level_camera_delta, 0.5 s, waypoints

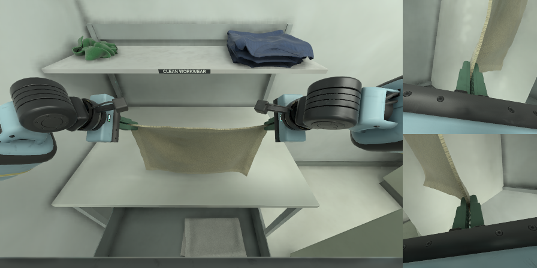R 210 289 348, -3 76 65, 1 -65 76, 4. L -213 287 346, 26 73 63, 0 65 -76, 3. Base. Head 0 43. Camera 1414, 0 68 73, 100 0 0

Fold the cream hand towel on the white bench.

R501538508500499499502 L500538508500500500497 B500500500
